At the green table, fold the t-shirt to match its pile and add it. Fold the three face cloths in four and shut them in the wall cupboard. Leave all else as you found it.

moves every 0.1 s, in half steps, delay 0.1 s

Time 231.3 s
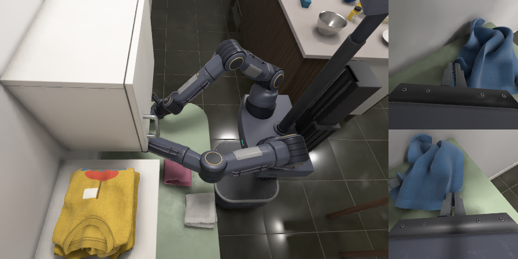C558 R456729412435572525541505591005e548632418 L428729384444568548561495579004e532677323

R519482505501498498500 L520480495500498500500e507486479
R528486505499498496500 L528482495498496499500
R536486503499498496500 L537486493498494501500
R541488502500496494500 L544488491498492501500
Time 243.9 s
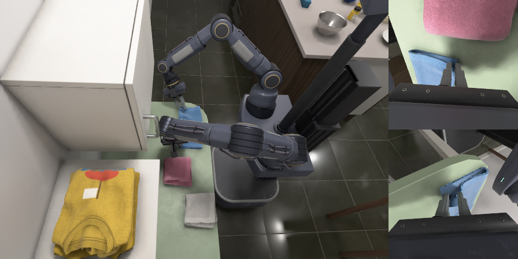C558 R505727421541573445588453503018e542636465 L502728369522596518403523497017e549632326

R491496512501500504500 L493496496498500506500
R487494519500500508500 L486494492499500510500
R483492527499500512500 L481490487500500516500
R479486532500500516500 L479482484499500520500
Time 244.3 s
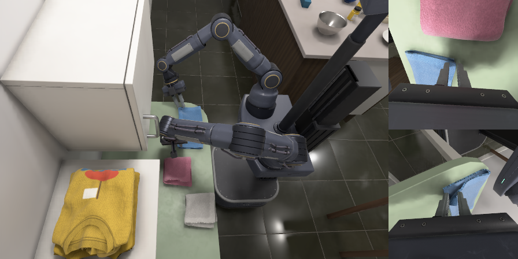C558 R502727425538575445590457503018e543635467 L499727368516597518402517497016e551630325

R480480530499498518500 L481476485499500520500
R489478518500494515500 L491478487499504518500
R500482506503488511503 L501482488498512514500
R506478500507480514500 L508476486498518514500
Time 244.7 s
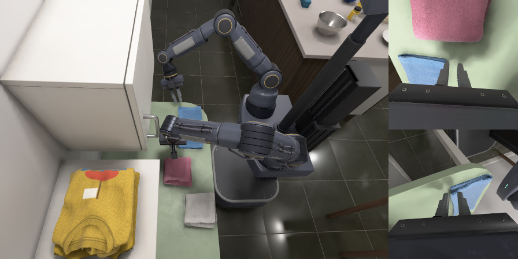C558 R499723430531579447594467506018e546632469 L496723365503599517400503499016e556625323

R508472500508472517505 L511470482497524518503
R510468501508470519500 L511466480497526520500
R510470501508470519507 L511468480497526518500
R510470503510470519500 L511468480497526518500
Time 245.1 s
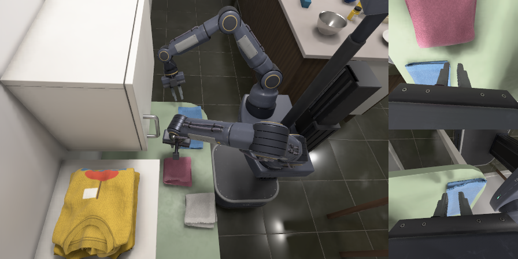C558 R500717430530585457595479524025e550626466 L498716361493599515402490517017e564619320

R510472501510470519500 L512468478497526518500
R513482499507472520500 L515476475495526513500
R514492495505472520504 L518486470490526508505
R514498495505470520500 L517490467488526507500
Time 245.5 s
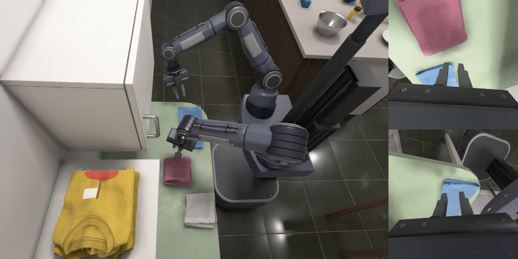C558 R502713430525592469590491543029e555621465 L501711356485598514409480537024e572616316

R514498493505470520500 L517488465488524505500
R516496494504470518500 L517488465488524505500
R516496494505470520503 L519490466488524505503
R516496496505472520500 L517490465488524505500
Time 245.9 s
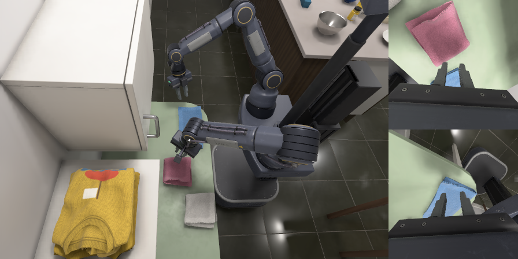C558 R505712429517596477578501563032e561617464 L504709348482598509419480555028e578613314

R516496494505472520500 L517490467488524505500
R514496493505470520500 L517488467488524505500e524494486
R514496493505470520503 L519488468488524505504
R514496493505470520500 L517488465486526505500
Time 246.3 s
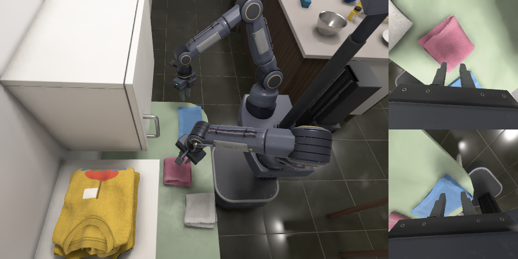C558 R508712427507598483561509579035e566613464 L507707341479598504431483570031e584611311

R514494493503472519500 L517488467486526505500
R514496493503472519500 L517488467488524505500
R514496493505470520503 L517490467488524505504
R514494493505470520500 L517490467488524505500
